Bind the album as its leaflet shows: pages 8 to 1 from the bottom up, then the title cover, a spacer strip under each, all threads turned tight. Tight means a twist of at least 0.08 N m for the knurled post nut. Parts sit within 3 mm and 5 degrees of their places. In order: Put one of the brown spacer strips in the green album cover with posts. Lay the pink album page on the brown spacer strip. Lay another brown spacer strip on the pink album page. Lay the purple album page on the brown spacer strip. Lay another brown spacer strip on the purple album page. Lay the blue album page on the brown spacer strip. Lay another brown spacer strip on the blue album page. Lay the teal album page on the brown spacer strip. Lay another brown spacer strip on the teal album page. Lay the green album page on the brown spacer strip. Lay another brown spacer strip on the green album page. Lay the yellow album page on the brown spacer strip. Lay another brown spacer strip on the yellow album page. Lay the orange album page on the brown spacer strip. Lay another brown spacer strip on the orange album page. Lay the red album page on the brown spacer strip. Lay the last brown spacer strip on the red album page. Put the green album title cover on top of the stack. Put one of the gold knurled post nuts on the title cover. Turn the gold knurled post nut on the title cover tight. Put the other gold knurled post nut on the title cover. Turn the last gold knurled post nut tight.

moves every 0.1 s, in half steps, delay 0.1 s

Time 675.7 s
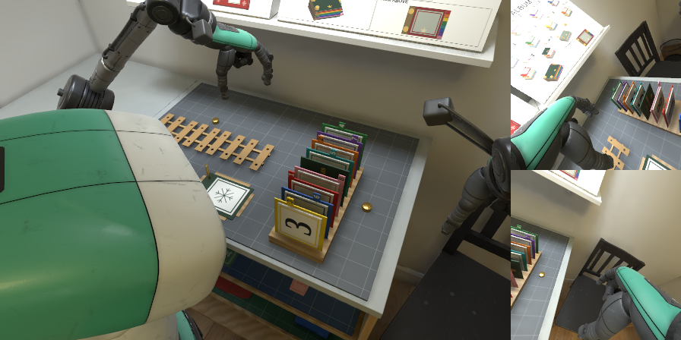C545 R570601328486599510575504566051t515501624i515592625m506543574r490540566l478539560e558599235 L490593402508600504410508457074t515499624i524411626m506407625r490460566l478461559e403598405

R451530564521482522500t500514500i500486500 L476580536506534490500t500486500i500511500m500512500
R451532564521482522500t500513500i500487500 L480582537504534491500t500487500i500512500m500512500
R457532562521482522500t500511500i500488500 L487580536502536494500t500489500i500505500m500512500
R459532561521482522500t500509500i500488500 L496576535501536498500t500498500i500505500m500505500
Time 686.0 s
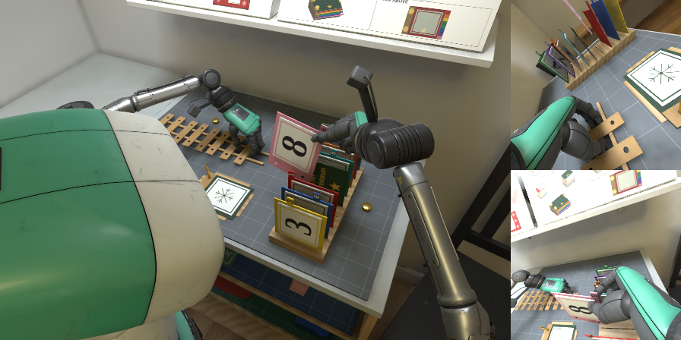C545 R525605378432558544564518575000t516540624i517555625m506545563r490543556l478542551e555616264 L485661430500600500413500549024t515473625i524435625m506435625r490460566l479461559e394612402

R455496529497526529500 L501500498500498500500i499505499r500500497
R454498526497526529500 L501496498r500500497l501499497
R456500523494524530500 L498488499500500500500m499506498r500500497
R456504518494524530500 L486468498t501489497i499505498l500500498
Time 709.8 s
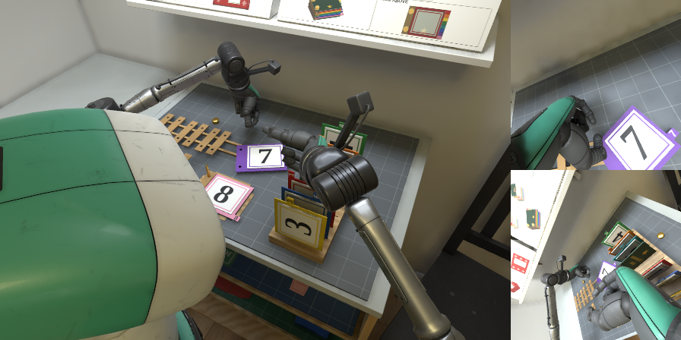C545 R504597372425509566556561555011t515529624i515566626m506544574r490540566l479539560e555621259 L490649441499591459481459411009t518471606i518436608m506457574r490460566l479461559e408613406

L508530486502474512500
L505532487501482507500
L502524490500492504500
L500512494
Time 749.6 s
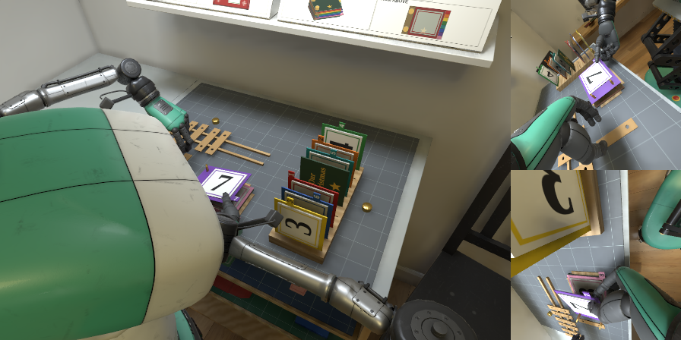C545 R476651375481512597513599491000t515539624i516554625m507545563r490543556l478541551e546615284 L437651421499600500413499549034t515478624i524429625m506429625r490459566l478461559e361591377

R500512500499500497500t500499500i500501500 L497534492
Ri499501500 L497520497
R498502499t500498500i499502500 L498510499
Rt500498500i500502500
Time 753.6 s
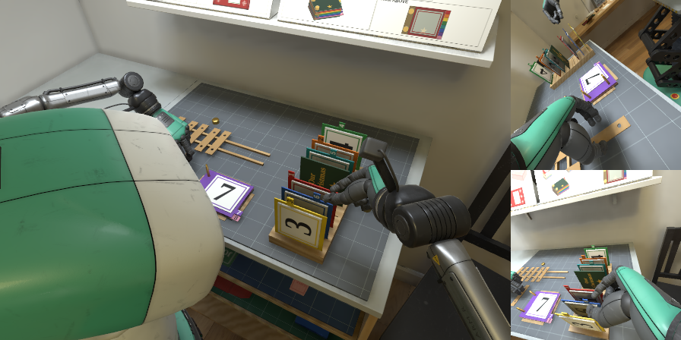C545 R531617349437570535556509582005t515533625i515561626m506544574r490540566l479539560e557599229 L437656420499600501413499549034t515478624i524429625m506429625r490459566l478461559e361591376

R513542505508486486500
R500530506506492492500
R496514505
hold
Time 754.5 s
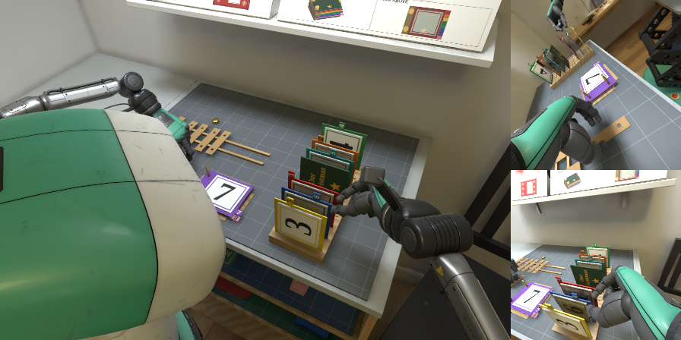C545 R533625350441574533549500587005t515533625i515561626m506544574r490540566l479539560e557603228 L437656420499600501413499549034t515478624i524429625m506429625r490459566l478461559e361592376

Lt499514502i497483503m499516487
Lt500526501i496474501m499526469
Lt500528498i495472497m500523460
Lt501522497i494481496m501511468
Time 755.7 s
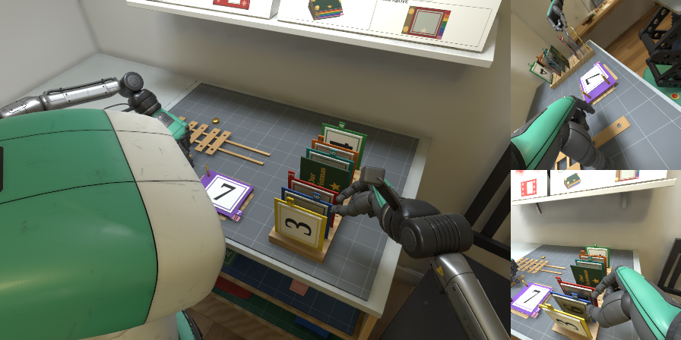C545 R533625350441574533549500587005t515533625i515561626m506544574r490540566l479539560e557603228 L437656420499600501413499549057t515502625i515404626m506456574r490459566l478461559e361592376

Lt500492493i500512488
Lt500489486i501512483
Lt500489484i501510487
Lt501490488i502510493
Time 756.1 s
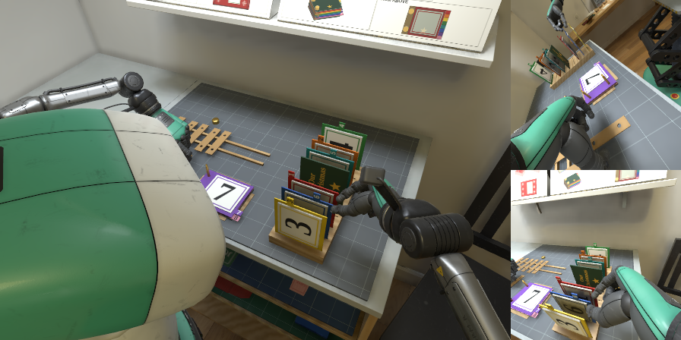C545 R533625350441574533549500587005t515533625i515561626m506544574r490540566l479539560e557603228 L437656420499600501413499549035t516489616i516421612m506456574r490459566l478461559e361592376

Lt500495494i500503498
Lt500497498i500504500
Lt501495499i500502500
Lt500498499i500503499
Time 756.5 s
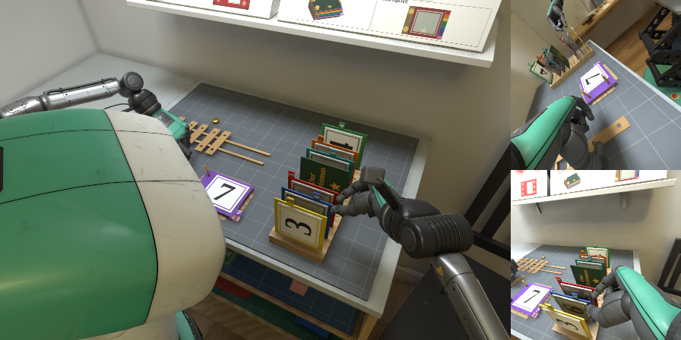C545 R533625350441574533549500587005t515533625i515561626m506544574r490540566l479539560e557603228 L437656420499600501413499549025t516482607i516427608m506456574r490459566l478461559e361592376

Li500501500
Li500501500
Lt500498500i500504499m500500498r500500499l501500499
Lt501499501i500500499m501500500r500500501l501500500
Lt500498500i500502499m500500499r500501500
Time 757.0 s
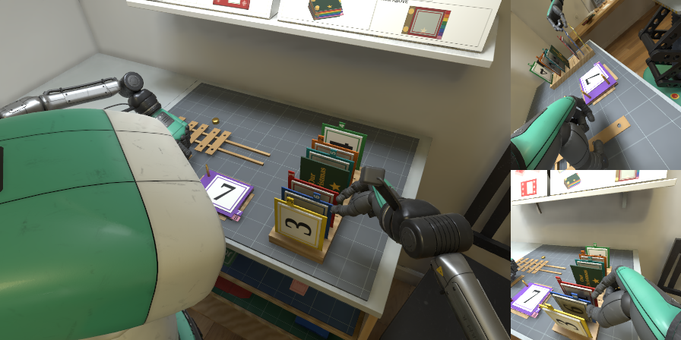C545 R533625350441574533549500587005t515533625i515561626m506544574r490540566l479539560e557603228 L437656420499600501413499549020t516479606i517431607m506456573r490459565l479461559e361592376

Lt501499500i500498501m500500501r500500501
Lt500499500
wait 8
L500502500
L500514500498498499500
L498526499496496498500
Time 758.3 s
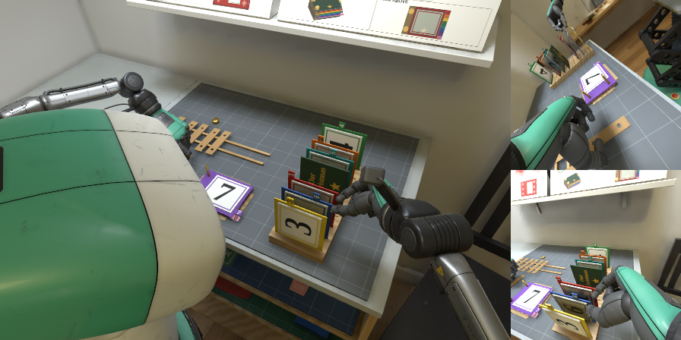C545 R533625350441574533549500587005t515533625i515561626m506544574r490540566l479539560e557603228 L437657420499600500413499548020t517478607i517429608m506456574r490459566l479461559e361592377

L500532500499496497500
L500534500
L500528500
L500520500
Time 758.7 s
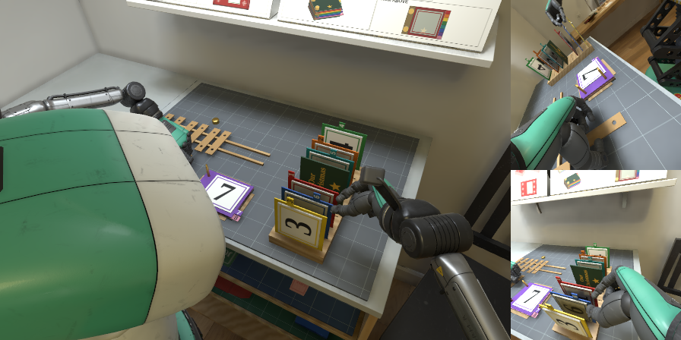C545 R533625350441574533549500587005t515533625i515561626m506544574r490540566l479539560e557603228 L436663420500600499412501547020t517478607i517429608m506456574r490459566l479461559e362592377

L500512500
L498508499
L498504499
hold
Lt501497500i500502500
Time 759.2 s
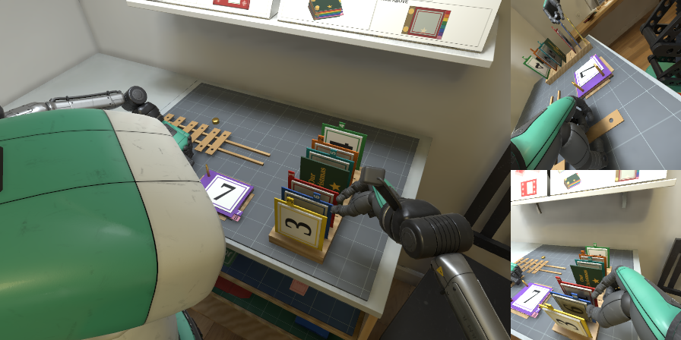C545 R533625350441574533549500587005t515533625i515561626m506544574r490540566l479539560e557602228 L437666420501600500412501547020t517477606i517429607m506456574r490459566l479461559e362593378

Lt501492500i501508500
Lt501488500i501512501
hold
Lt500494500i500505500
Lt500503498i500502498
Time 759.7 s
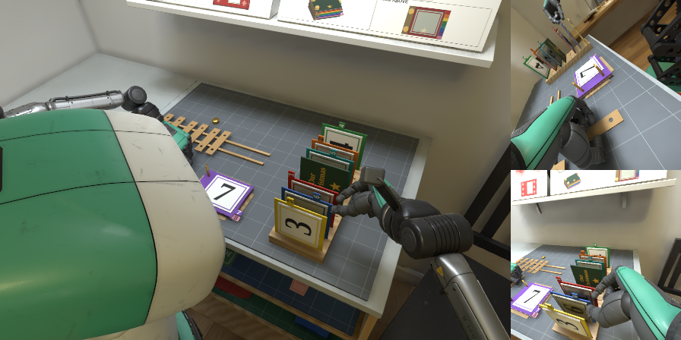C545 R533624350441574533549500587005t515533625i515561626m506544574r490540566l479539560e557603228 L436665420501600500412501547010t517471608i518436609m506456574r490459566l479461559e362593378

L500506500t500500497i501504497m500500498r500500498l500500498
Lt500497497i501507496m500500497r500500497
Li501506498m500500497l500500497
Lt500494498i501507498m500500497r500500497
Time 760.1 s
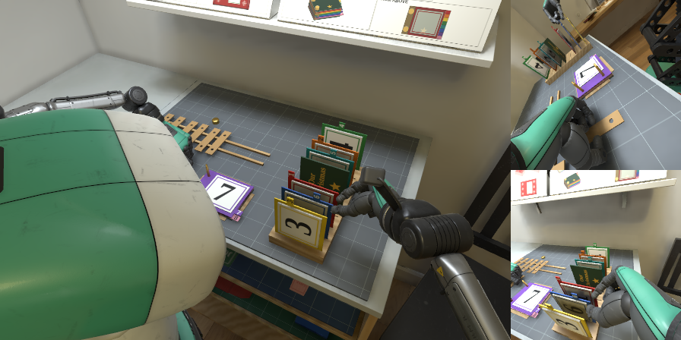C545 R533625350441574533549500587005t515533625i515561626m506544574r490540566l479539560e557603228 L437666420500600500412501547010t517472606i518437607m506456572r490460564l479461558e362593378

Lm500500497r500500497l501500498
Lm500500497l501499498
Lm500500497r500500497l501499498
hold
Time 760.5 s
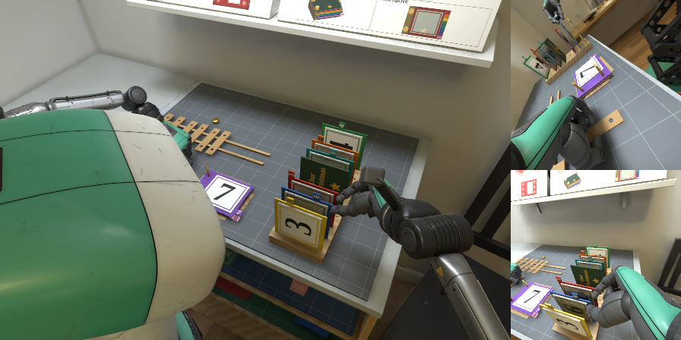C545 R533625350441574533549500587005t515533625i515561626m506544574r490540566l479539560e557603228 L436666420500600500412501547010t517471606i518437608m506456568r490460561l479460555e362593378

Lm500500497r500500497l500500498
hold
Lm500500497r499499498l499500498
hold
L500502500
L500498500m500499499r500499499l500499499
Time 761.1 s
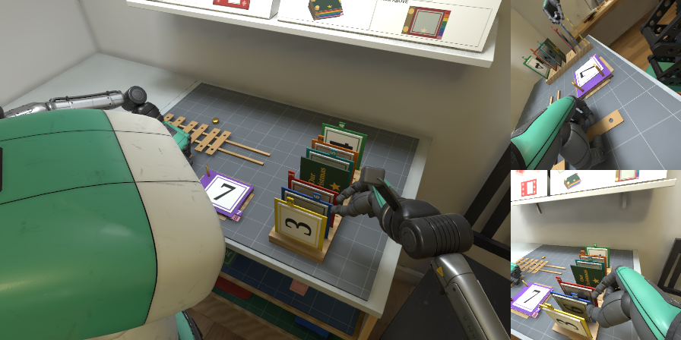C545 R533624350441574533549500587005t515533625i515561626m506544574r490540566l479539560e557603228 L436666420500600500412501547010t517471607i518437608m506456564r490459558l478460552e362593378

L500492500
L500484500
L501476498i501509496r500499499
L504460495
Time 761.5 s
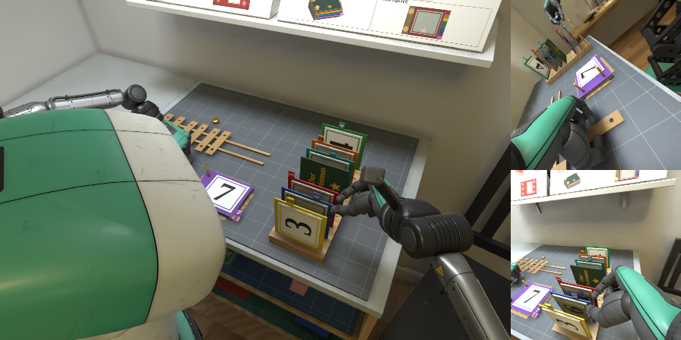C545 R533625350441574533549500587005t515533625i515561626m506544574r490540566l479539560e557603228 L437664420500600499412501547010t517471607i518437608m506455563r490458557l478459551e362592378

L509442489
L528430468
L548430447499502502500
L563448431
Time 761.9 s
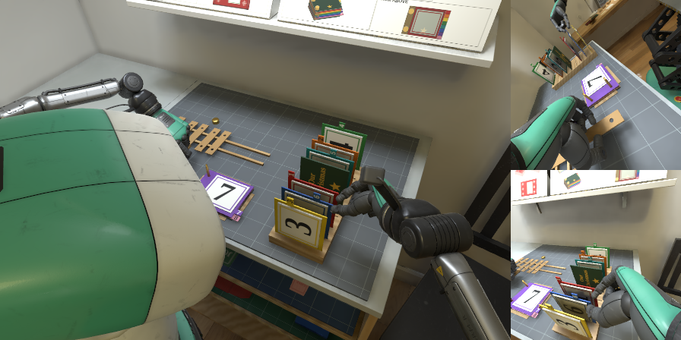C545 R533624350441574533549500587005t515533625i515561626m506544574r490540566l479539560e557602228 L439653417500600500412500547010t517471607i518437608m506455563r490457556l478459551e361591375

L570472425500504500500
L561500437
L543518453500502500500
L522522474
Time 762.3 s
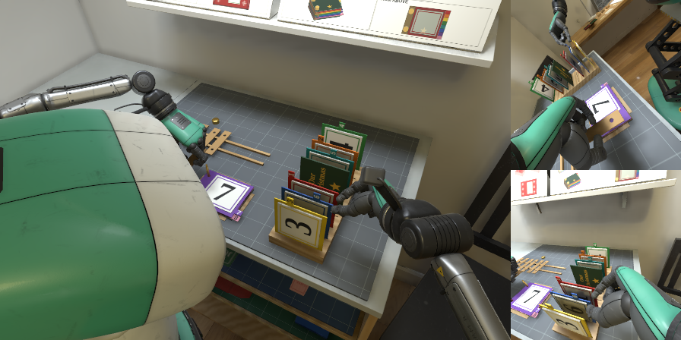C545 R533625350441574533549500587005t515533625i515561626m506544574r490540566l479539560e557603228 L453646402499600500413499549010t517471607i518437608m506455563r490457556l478459551e362590377

L508516490
L501508498
hold
L499500502
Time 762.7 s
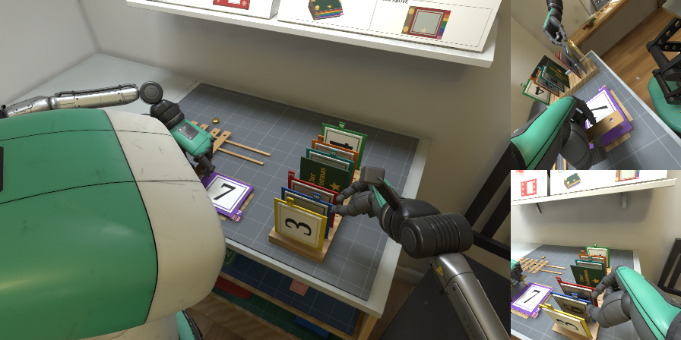C545 R533625350441574533549500587005t515533625i515561626m506544574r490540566l479539560e557603228 L456650399499600500413499549010t517471607i518437608m506455563r490457556l478459551e363591378

hold
hold
R497504503 L500502500495500502500
R495508507497498501500 L502502501492498503500
R490514509 L502506501
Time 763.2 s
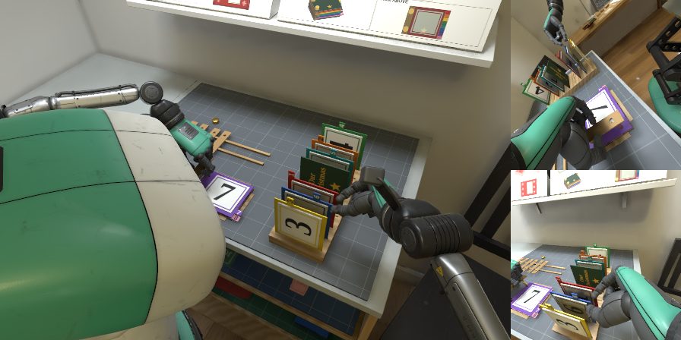C545 R533625350441574533549500587005t515533625i515561626m506544574r490540566l479539560e557603229 L456650399499600499413499549010t517471607i518437608m506455563r490457556l478459551e363591379

R485518509 L500510500
R484520508 L498514499
R484516506t500503500i501496500 L498516499
R487512505t500505500i501494500 L500522500
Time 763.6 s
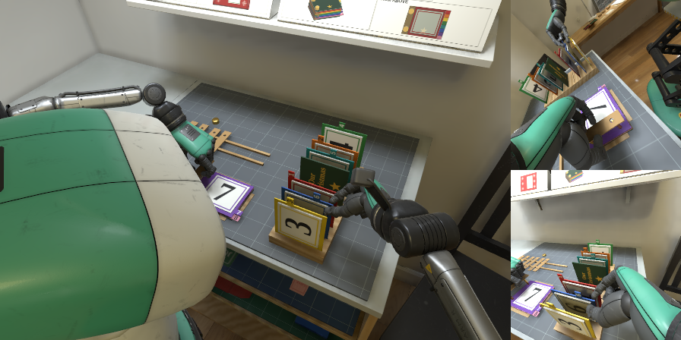C545 R530628352441574532548501588005t515533625i515561626m506544574r490540566l479539560e557604231 L456652399498600497413500548010t517471607i518437608m506455563r490457556l478459551e364591380

R492508503t500505500 L500526500t500497499i501507497
R497504501t500505500i501494500 L500526500t500499499i500502499
R500502500t500505500i501494500 L500524500t500501500i500499500
Rt500502499i500497499 L498516499t500501500i500498500
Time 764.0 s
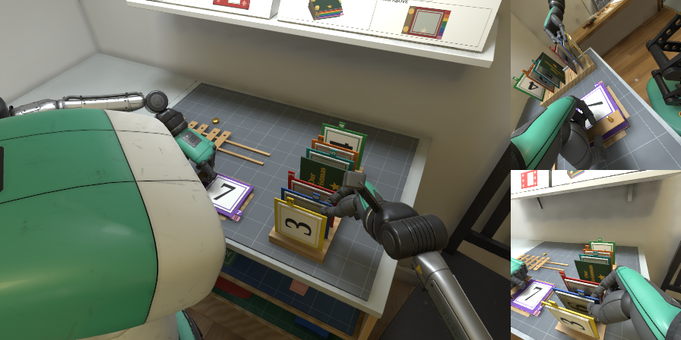C545 R529630353441574532548501588000t515538625i517555626m506544574r490540566l479539560e557604232 L456658399498600496413500548010t518471607i518437608m506455563r490457556l478459551e365591381

Rt500507497i501492496m500500498r500500499l500500499 Lt500503500i500497500
Rt501512495i502489495m501500497r500500497l501500497 Lt500503500i500497500
Rt501514495i502488494 L499498502t499506501i499494500m500500502r500501502l500501501
Ri502487495m500500497r500500497 L499486502t499504500i499494500m500501506
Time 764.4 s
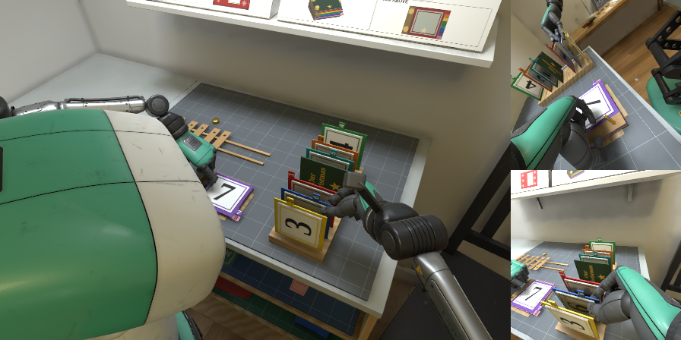C545 R529631353441574532548501588000t516538624i517554626m506544573r490540565l479539559e557604232 L456659399498600497413500549014t517474607i518434608m506455563r490457556l478459551e365591381

Rm500500497r500500497l501500497 L501466503m500500506r500502508l501502505
R500494500m500500497 L504438512m500500506r500501505l501501504
R500490500m500500497r500500497 L506420528t500500499i500500499m500500506r500501503
R500484500m500500497r500500497l500500498 L513438557r500500502l501500504
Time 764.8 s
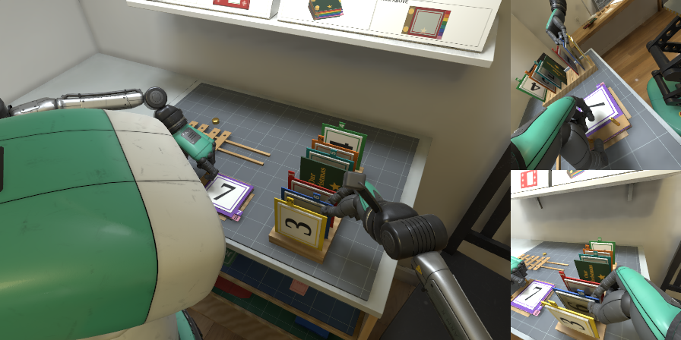C545 R529630353441574532548501588000t515539624i517554626m506544569r490540561l480539555e557604232 L456652400498600497412500548021t517478607i517428608m506456569r490459562l478461555e364591380

R500480500 L518472586501500498500r500500502
R499476502m500500497r500501497l500500498 L523496601503500499500r500500502l500500503
R499472502 L524504603r500500502l500500502
R500470500 L523510601503500499500r500500502
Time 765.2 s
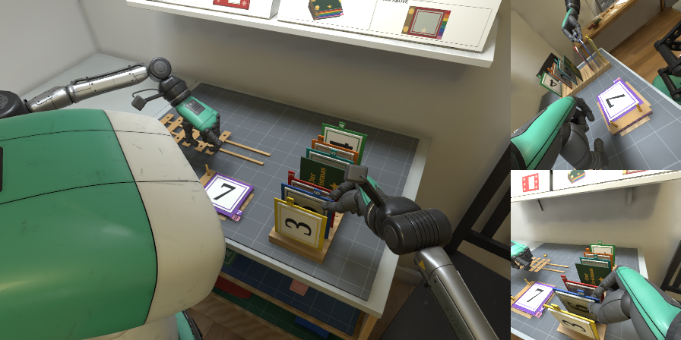C545 R529627353441574532548501588000t515539624i517554626m506544566r491540558l479539553e557603232 L460644417499600497412500548020t517478606i517429607m506456574r490459564l479461559e371596388

R499474497m500501498r499501499l500501499 L523516596504500500500
R499482497 L519526579504500500500
R500488500 L514532556
R500492500r500502499l500501499 L507526531
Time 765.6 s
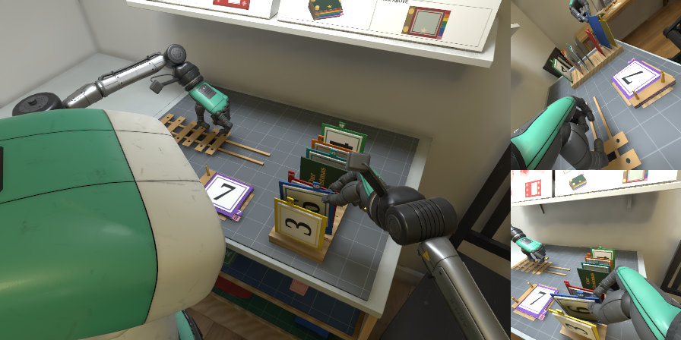C545 R528621353441574532548501588000t515539624i517554626m506545563r490541557l479540552e557601233 L464647437499600499412500548020t517478606i517429607m506456574r490459566l479461560e383604398

L502516512
L499508502
hold
hold
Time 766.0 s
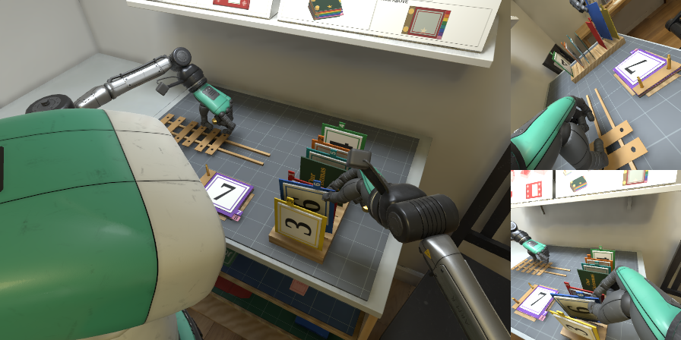C545 R528620353441574532548501588000t515539624i517554626m506545563r490543556l478541551e557601233 L465651441499600499412500548020t517478606i517429607m506456574r490459566l479461560e386606399

hold
Lt500501501i500499502m500500501
Lt501505509i500492511m499499512
Lt502517516i501479517m498486535
Lt500527516i504471514m499464547
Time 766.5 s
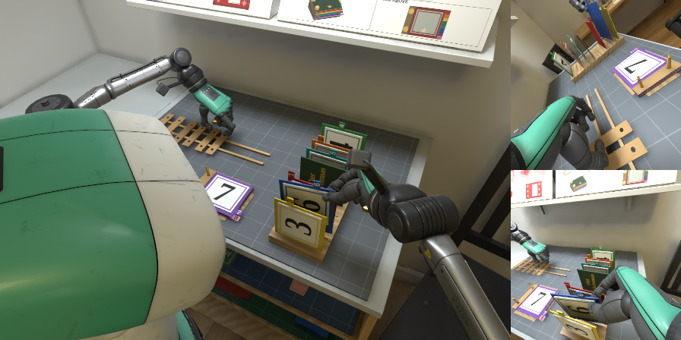C545 R529621353441574532548501588000t515539624i517554626m506545563r490543556l478541551e557601233 L465652441499600500412499548025t517481611i516424615m506457580r490459566l479461560e386606399

Lt500529508i506476506m501443538
Lt498518502i506489501m502455518
Lt498507499i504495499m501472502
Lt498503499m500487499
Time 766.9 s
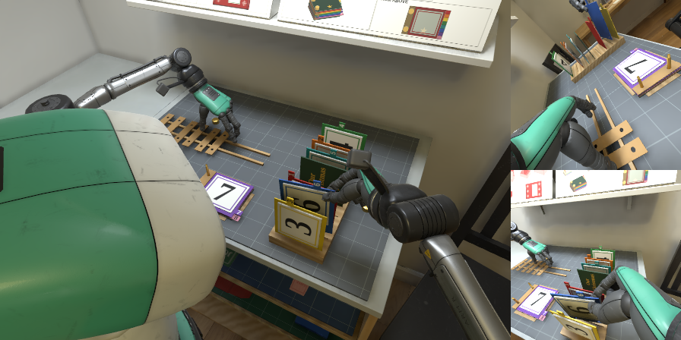C545 R529621353441574532548501588000t515539624i517554626m506545563r490543556l478541551e557601233 L465652441499600500412499548096t517511624i523396625m506403626r490459566l479461560e386606399

hold
R497492501500502500500 Lt499492501i500505501m500507501
R495470502501504503500 Lt500486502i500510501m500513501
R485452509500506506500e499472513 Lt500484501i500511500
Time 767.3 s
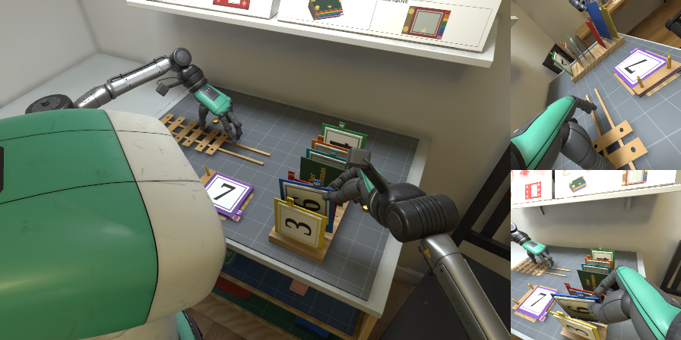C545 R528618353441573533549501587000t515539624i517554626m506545563r490543556l478541551e557600233 L465652441499600500412499548088t515505624i523401627m506402626r490459566l479461560e386606399

R467442523498516514500t503512496l500501500 Lt500487500m500511500
R449444535496524520500 Lt500490500i500507499m500511500
R443462539496528524500 Lt500488500i500511500m500511500
R443478539496528524500 Lt500486500i500512500m500512500
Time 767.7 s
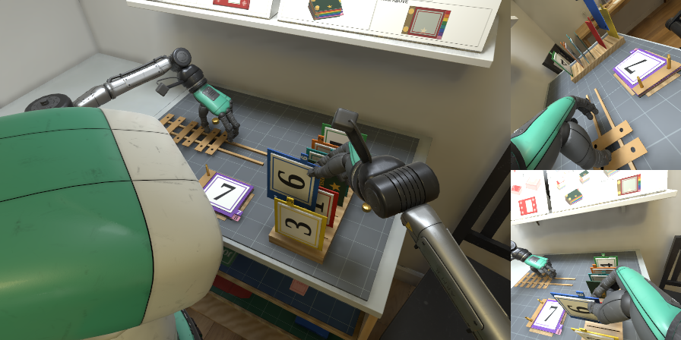C545 R520608359437568539559509580000t515539624i517554626m506545563r490543556l478542551e557594238 L465652441499600500412499548064t515491624i523410625m506414626r490459566l479461560e386605399

R443488537496528526500 Li500512500m500512500
R444492535496528526500 Lt500493500i500511500m500506500
R447494534496528526500 Lt500498500i500505500m500506500
R450498531496528526500e491478548 Lt500498500i500505500
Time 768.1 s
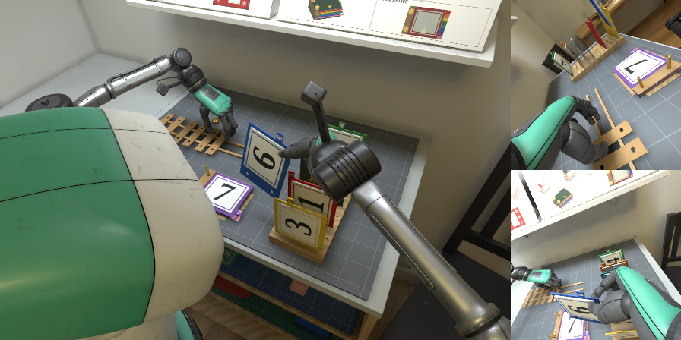C545 R507605368435556551573526564000t515539624i517554626m506545563r490543556l478542551e556588251 L465652441499600500412499548038t515479625i523426626m506426626r490459566l479461560e386605399

R454500528496528526500e490480546 Lt500498499i500501499m500504499l500500499
R455504525495526528500e490488546 Lt499500500i500501500m500501500l500500499
R458506522492526529500 Lt499500500i500501500l501500500
R462510519492524529500 L498504499l500500501
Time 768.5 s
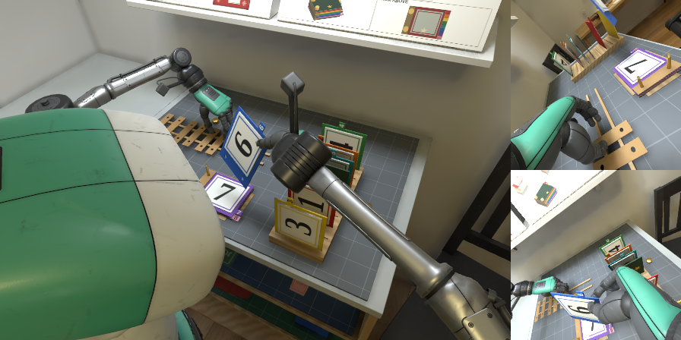C545 R499605373436547561577541550000t515539624i517554626m506545563r490543556l478542551e555585259 L465652441499600500412499548034t515478624i523427625m506429625r490459566l479461559e386606399

R465510516492524529500 L497514501503500499500
R469514513492524529500 L497526501
R469516511492522529500 L497532501t501500500
R471520507492522529500 L499532502
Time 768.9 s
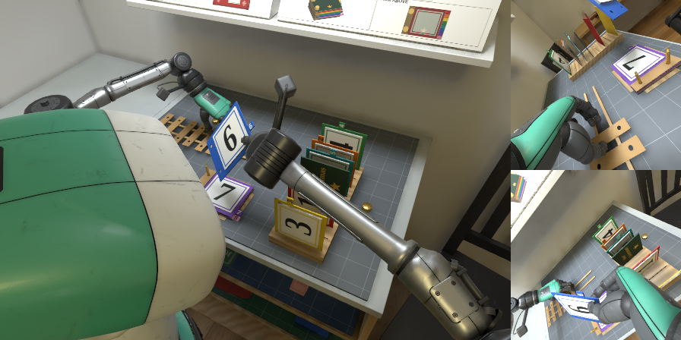C545 R491608377438537569573559533000t515539624i517554626m506545563r490543556l478542551e552585267 L465655441500600501413499548034t514478624i523429625m506429626r490459566l478461560e386606399

R474522504491522531500 L500526500
R476526501491522531500 L500518500t500495500i500504500m500505499
R477528499494522530500 L501512498i500505500m500506499
R477530499494524530500 L500506500t500495500
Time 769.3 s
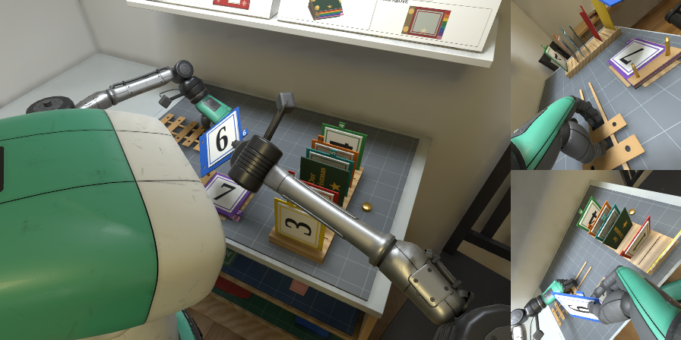C545 R486613378443529577562576518000t515539624i517554626m506545563r490543556l478542551e551588273 L465661441499600501413499548030t515476624i523430625m506431625r490459566l478461560e386606399

R477532497492524529500 L500502500t500496500i500505500m500505500
R480534496492522529500 Lt500495500
R482538492494522530500 Lt500495499m500502500l501500499
R484540491494524530500e498524510 Lt501489497i500504498m500504498r500500497l501500497
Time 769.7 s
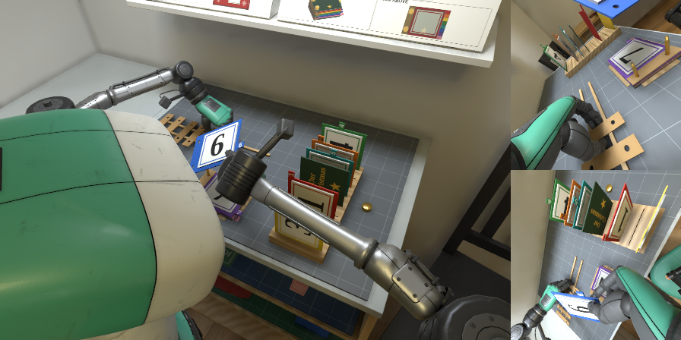C545 R482619378452521585546588504000t515539624i517554626m506545563r490543556l478542551e550593277 L465661441499600501412499548023t515474625i523436625m506436625r490459566l478461560e386607399

R482540490493524527500 Lt501485496i499506498m500506497
R482544492493522527500 L500500500r500500497
R482550490494522530500 L500494500t501488497r500500497l501500497
R484554491495522528500 L499482497t501490498i500505499m500504499r500500497
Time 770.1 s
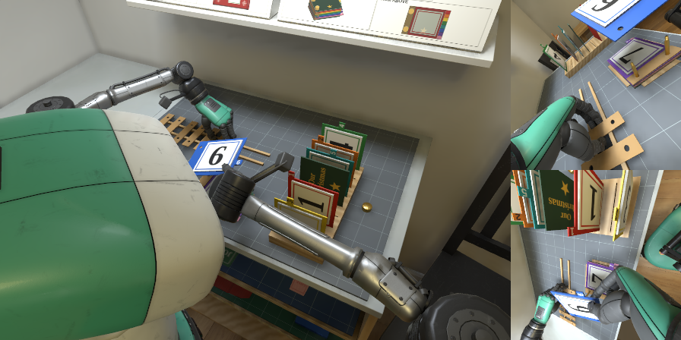C545 R479629376464517592527596493000t515539624i517554626m506545563r490543556l478542551e550599280 L464661441499600501413499548020t515471624i523436625m506437625r490460563l479461557e386606399

R488556493495518522500 L490460492t500492498i500504499m500503499
R492550494496512514500 L473446482r500500497l500500498
R493532495 L449444466m500504499l500500498
R497514497499502502500 L429450453t501491498r500499497l500500498e436458456
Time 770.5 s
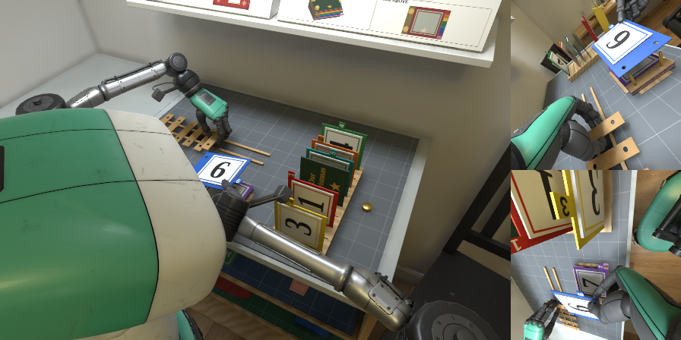C545 R477640375472515595512599488000t515539624i517554626m506545563r490543556l478542551e549609281 L461653439500600501413499548020t515471624i524436625m506436625r490460560l479461554e383604397

R498504499 L418462446t501490498i499505499m500505499l500499498
R500500500 L420474447t501489497m499506498
L431484454497502501500t501488497r499499498
L449490466t501489497l500499499
